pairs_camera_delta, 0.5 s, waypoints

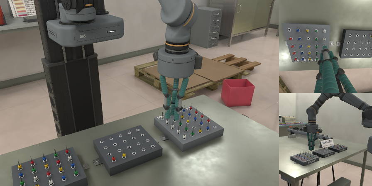R 101 63 749, 1 89 46, -29 45 -85, 15. Camera 484, -1 -89 -46

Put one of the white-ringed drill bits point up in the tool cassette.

position x=+3 y=+35 z=+21 rotation rx=+0.1 ry=+0.1 rz=-0.2
